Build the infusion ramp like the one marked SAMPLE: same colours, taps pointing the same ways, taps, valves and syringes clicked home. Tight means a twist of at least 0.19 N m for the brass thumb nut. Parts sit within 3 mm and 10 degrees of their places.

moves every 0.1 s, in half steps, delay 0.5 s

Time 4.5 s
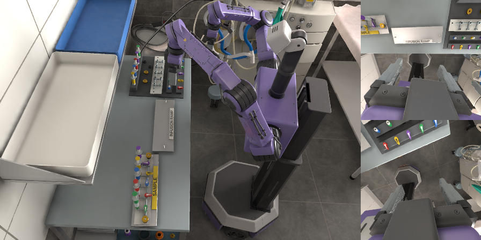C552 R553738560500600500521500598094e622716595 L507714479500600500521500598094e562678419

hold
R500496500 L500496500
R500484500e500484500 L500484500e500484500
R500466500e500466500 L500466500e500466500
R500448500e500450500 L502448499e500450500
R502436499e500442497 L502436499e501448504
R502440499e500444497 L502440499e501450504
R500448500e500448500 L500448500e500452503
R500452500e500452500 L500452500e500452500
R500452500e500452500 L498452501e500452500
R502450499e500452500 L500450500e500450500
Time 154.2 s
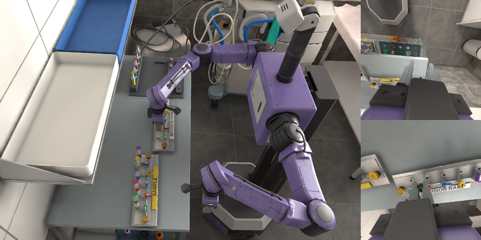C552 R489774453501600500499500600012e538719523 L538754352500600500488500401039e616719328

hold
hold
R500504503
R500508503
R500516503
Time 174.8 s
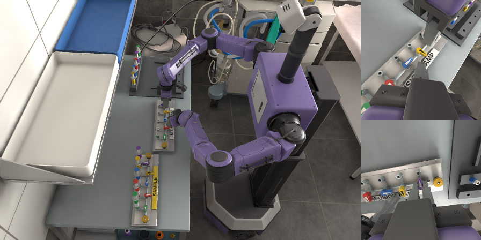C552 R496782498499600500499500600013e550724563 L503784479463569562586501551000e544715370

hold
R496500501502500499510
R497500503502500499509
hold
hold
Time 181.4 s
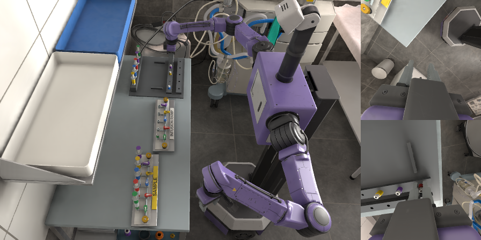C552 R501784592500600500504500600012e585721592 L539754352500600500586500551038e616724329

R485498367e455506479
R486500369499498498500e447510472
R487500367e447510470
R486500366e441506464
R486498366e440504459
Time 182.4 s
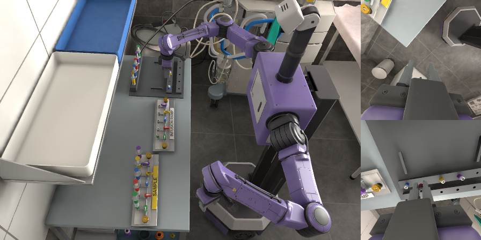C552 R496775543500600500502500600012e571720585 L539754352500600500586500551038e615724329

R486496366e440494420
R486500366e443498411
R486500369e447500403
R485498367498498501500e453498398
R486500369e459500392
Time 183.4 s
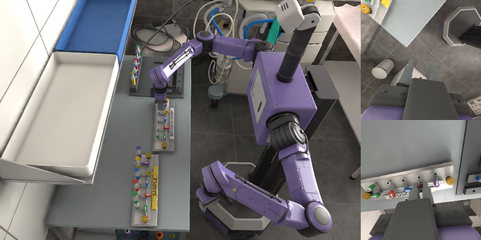C552 R490774483501600501500499600012e543720551 L539754352500600500586500551038e616723329

hold
hold
hold
hold
R500500497
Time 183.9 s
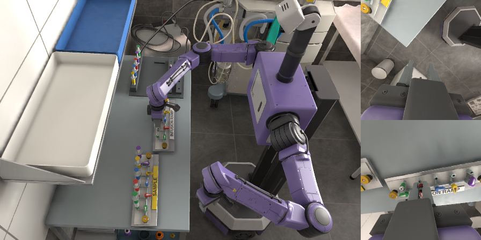C552 R488777461500600500499500600012e538721529 L539754352500600500586500551038e616723329

R500502497
R502506499
R500510500
R500514500
R500516500
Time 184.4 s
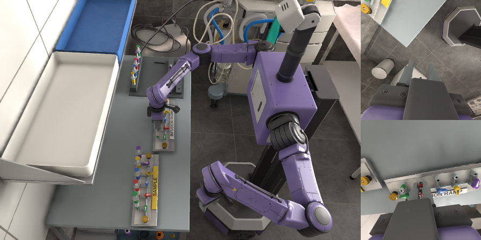C552 R488778461500600500499500600012e538722528 L539754352500600500586500551038e616723329

R500514500
hold
hold
R500526500
R500540500
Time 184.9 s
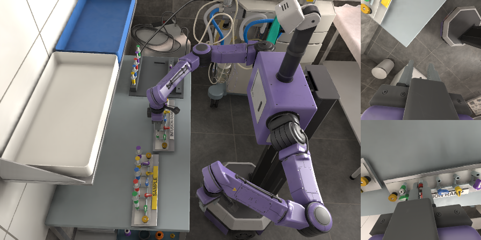C552 R488780460500600500499500600012e538722527 L539754352500600500586500551038e616723329

R500540500e500526494
hold
hold
hold
hold
R500528500
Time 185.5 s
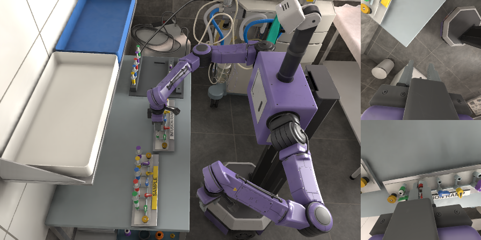C552 R488782460499600500499500600012e538723527 L539753352499600500586500551038e616723329

R500514500
R500500500
R500496500
hold
hold
hold
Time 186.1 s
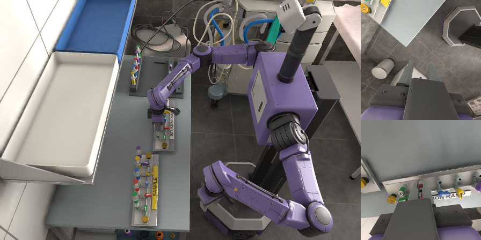C552 R488782460499600500499500600012e538724527 L540753352499600500586501551038e616724329

hold
R500496500500500500510
hold
hold
hold
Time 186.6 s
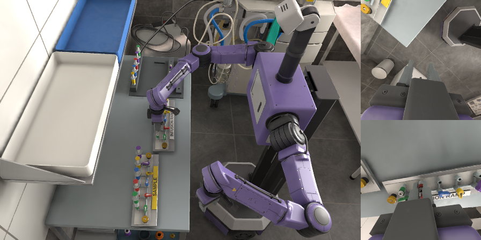C552 R488782460500600500499500600012e538723527 L539754352500600500586500551038e616724329

R500496500
R500472500
R501448507500500500506e498478507
R507440539e502476541
R515452577500502500500e508478578
R520476613e517490607
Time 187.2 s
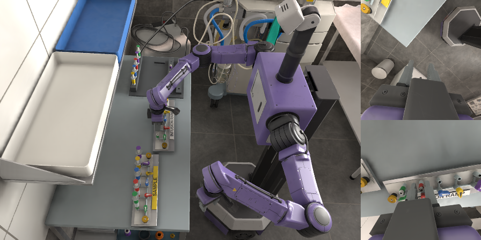C552 R488781460500600500499500600022e538723527 L539754352500600500586500551038e616723329

R520492629e529496618
R522504635500502500500e538506616
R522506635502504499500e547506611
R524508633e554508604
R524508633e560504599
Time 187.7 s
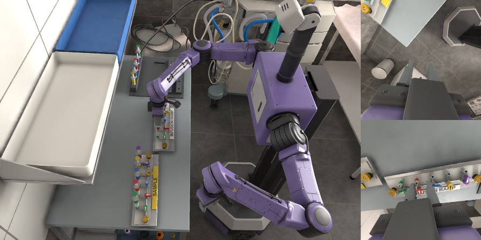C552 R489772466500600500499500600028e539719534 L539754352500600500586500551038e616723329

R524508636500502497500e567504595
R524510636e572506588
R522508635e576504580
R521510628502502499500e573504569
R519522600
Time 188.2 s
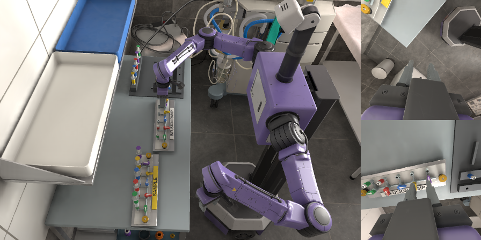C552 R493771495499600500501500600028e547719559 L539754352500600500586500551038e616723329

R513536566
R505532533
hold
hold
hold
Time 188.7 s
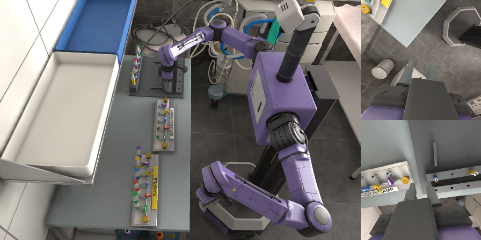C552 R498773525500600500502500600028e563720578 L539754352500600500586500551038e616723329

hold
R501516502
R501532502498502501500
R501542502
R500538500
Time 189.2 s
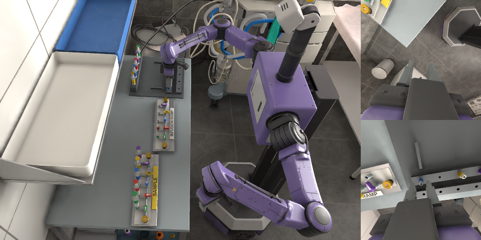C552 R499778533500600500503500600028e568722582 L539754352500600500586500551038e616723329

R500526500
hold
hold
R502500499500500500472
hold
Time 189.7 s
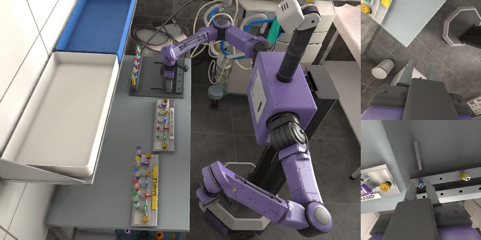C552 R499782534500600500504500600028e568723582 L539754352500600500586500551038e616723329

hold
hold
R500496500
R500482500
R499464496
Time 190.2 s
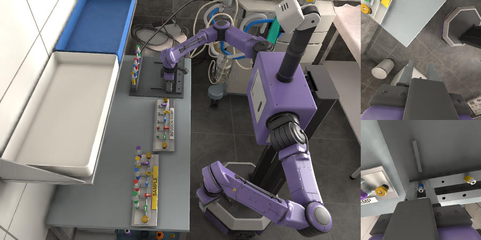C552 R500786534500600500504500600013e568724582 L539754352500600500586500551038e616723329

R495446476e484484490
R489440451500498500500e466484477
R483454419e449490460
R478476397e438496445
R478492384500498500500e435502435
R477498382500496500500e435502426
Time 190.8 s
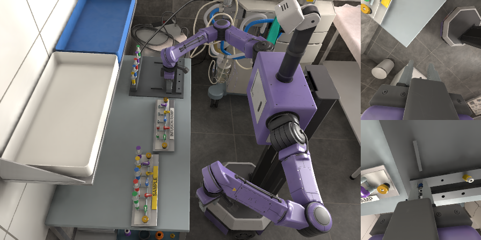C552 R500783533500600500504500600012e568723582 L539754352500600500586500551038e616723329

R478498384e440502422
R477498382e442500415
R477498382498498501500e446498411
R477498382e452494409
R476498385500498503500e457498402
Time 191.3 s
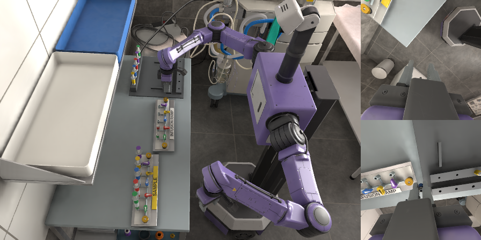C552 R496774516500600500503500600012e557721573 L539754352500600500586500551038e616723329

R479502391500498503500e464502401
R484516418
R489530451498498501500
R495528483
R497516497
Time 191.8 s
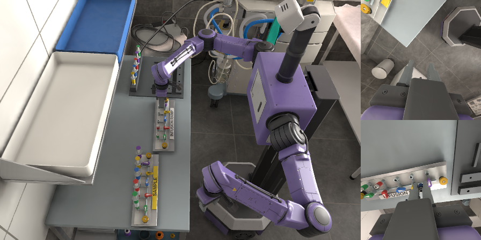C552 R491774490501600500501500600012e544720554 L539754352500600500586500551038e616724329

hold
hold
hold
R500502500
R501504502
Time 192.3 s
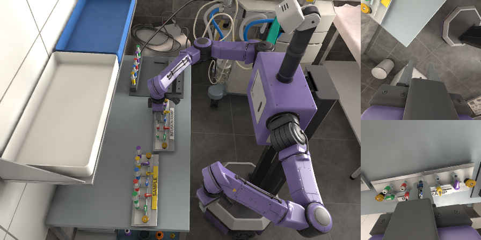C552 R488778473500600500499500600012e540722539 L539754352500600500586500551038e616723329

R501508502
R501510502
R500514500
R500516500
R500514500
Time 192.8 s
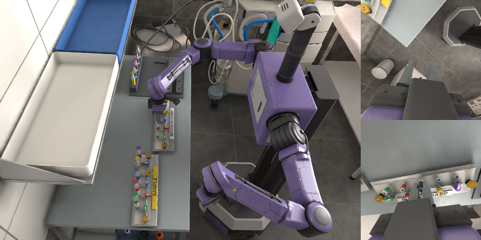C552 R488778473500600500499500600012e540722539 L539754352500600500586500551038e616723329

hold
hold
R500526500
R500540500
R500540500e500526494
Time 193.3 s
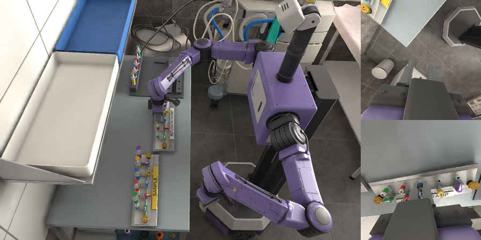C552 R488780473500600500499500600012e540723539 L539754352500600500586500551038e616723329

hold
hold
hold
hold
R500530500
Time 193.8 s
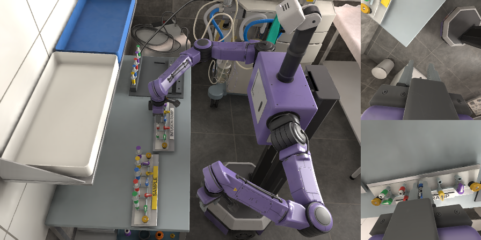C552 R488782473499600500499500600012e540724539 L539753352499600500586501551038e616723329

R500516500
R500500500
R500498500
R500496500
hold
hold
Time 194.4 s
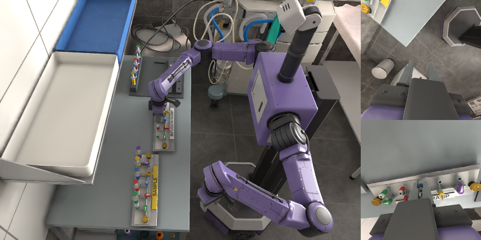C552 R488782473499600500499500600012e540725539 L540753352499600500586501551038e616724329

hold
R500496500500500500510
hold
hold
hold
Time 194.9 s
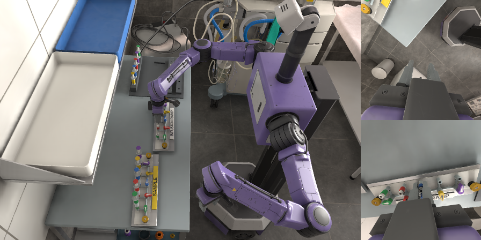C552 R488782473500600500499500600012e540724539 L539754352500600500586500551038e616724329

R500498500
R500476500
R501450504500500500506e498478504
R505432530e505472530
R510436560
R515460596500502500500
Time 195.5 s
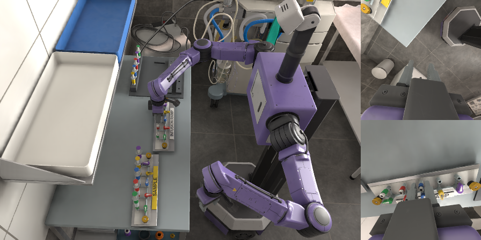C552 R488781473500600500499500600022e540723539 L539754352500600500586500551038e616724329

R517484616e536490596
R519504627e546504601
R519508627500502497500e551510594
R520508626e557510589
R520508626502502499500e558506582
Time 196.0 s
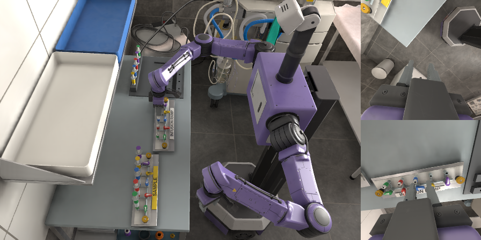C552 R489770479499600500499500600028e541719543 L539754352500600500586500551038e616723329

R520510629e566508578
R520510629500502500500e563504569
R519506627e567500564
R520508626502502499500e566500557
R519506625502502499500e565500550
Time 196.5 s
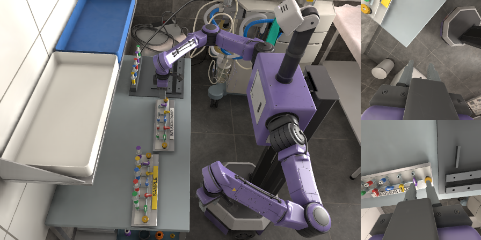C552 R492770507500600499501501600028e550719565 L539754352500600500586500551038e615724329

R519508625e565504544
R519508625500502500500
R518510620
R514524594
R510536560
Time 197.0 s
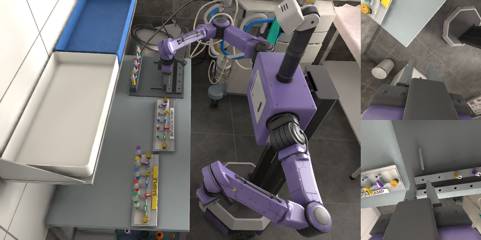C552 R497772535500600500502500600028e565720581 L539754352500600500586500551038e616724329

R504532526
hold
R498502501
hold
hold
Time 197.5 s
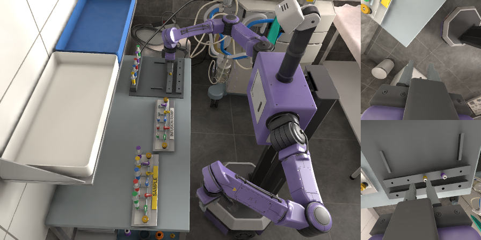C552 R500775560500600499503501600028e579720589 L539754352500600500586500551038e616723329

R500516500
R500530500
R500542500
R500540500
R500528500500502500500
hold
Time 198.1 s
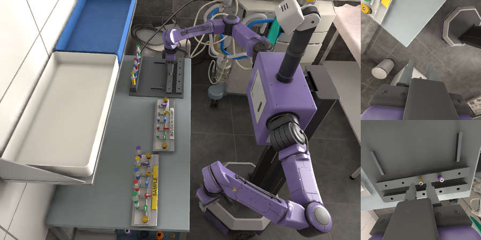C552 R501778563500600500503500600028e580720590 L539754352500600500586500551038e616723329

R500502500
R500500500500500500472
hold
hold
hold
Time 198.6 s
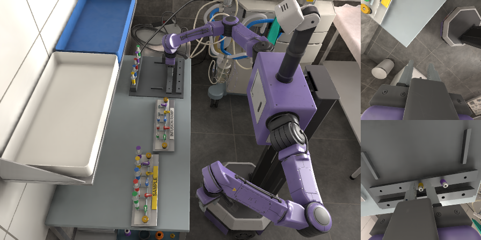C552 R500785563500600500503500600028e580722589 L539754352500600500586500551038e616723329

R500496500
R500480500
R500462494
R495452467e488494495
R489454433500498500500e471502485
R482466401
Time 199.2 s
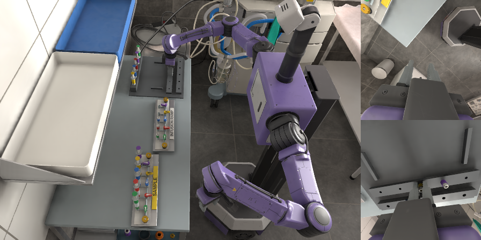C552 R500786563500600500504500600012e579722589 L539754352500600500586500551038e616723329

R479480385
R478492378500498500500
R477496377500498500500e431502452
R478496378500498500500e431502446
R480496377500498500500e432504440
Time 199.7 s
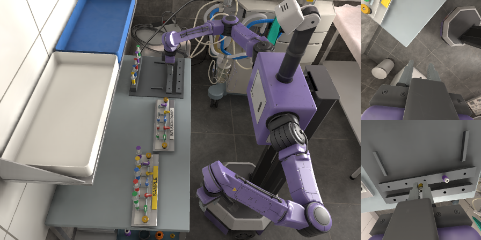C552 R500779558500600500504500600012e578721589 L539754352500600500586500551038e616724329

R480494377e436502436
R480494377498498501500e437500431
R480494377498498501500e438496424
R478496378e443500417
R478494378500498500500e446498411 Le498496501
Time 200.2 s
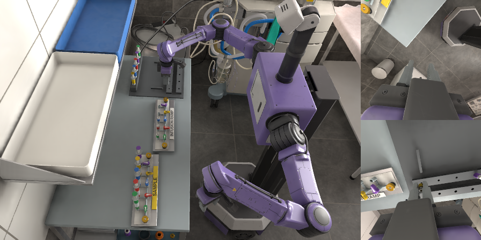C552 R495776531500600500502500600012e564721579 L539754352500600500586500551038e616724329

R481500384498498501500e452502409
R484516413
R489528445498498501500
R496528480
R499516496
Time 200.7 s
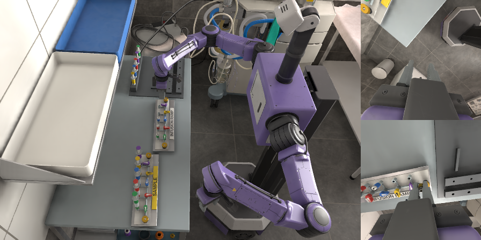C552 R490775503500600501501499600012e549721563 L539754352500600500586500551038e615724329

hold
hold
hold
R502502499
R503508500
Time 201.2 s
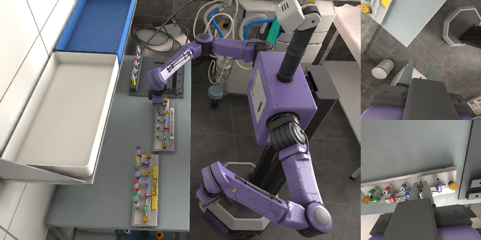C552 R487778485500600500499500600012e543722549 L539754352500600500586500551038e616723329

R501516502
R501520502
R500516500
hold
hold
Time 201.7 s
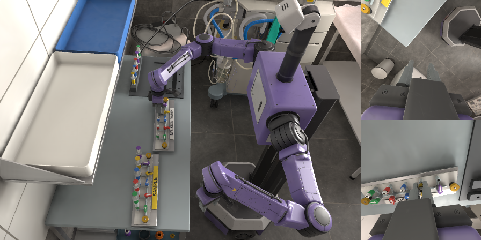C552 R487778485500600500499500600012e543723549 L539754352500600500586500551038e616723329

hold
R500528500
R500542500e503522500
R500542500e503524500
R500538500e503520500
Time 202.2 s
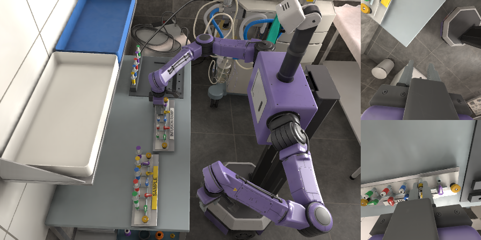C552 R488780485499600500499500600012e543723549 L539754352499600500586500551038e616723329

Re503514500
hold
hold
R500530500
R500516500
R500500500
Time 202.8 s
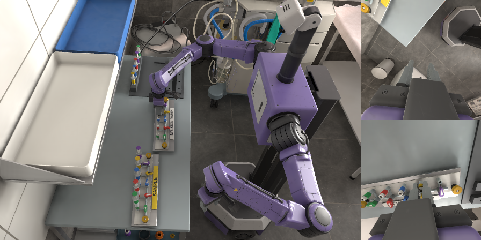C552 R488782485499600500499500600012e543725549 L540753352499600500586501551038e616724329

R500496500
hold
hold
hold
hold
R500496500500500500510
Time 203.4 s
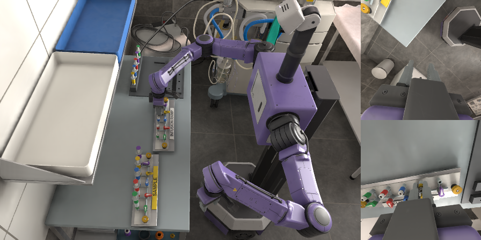C552 R488782485500600500499500600012e543724549 L539754352500600500586500551038e616724329

hold
hold
hold
R500498500
R500476500e501496502
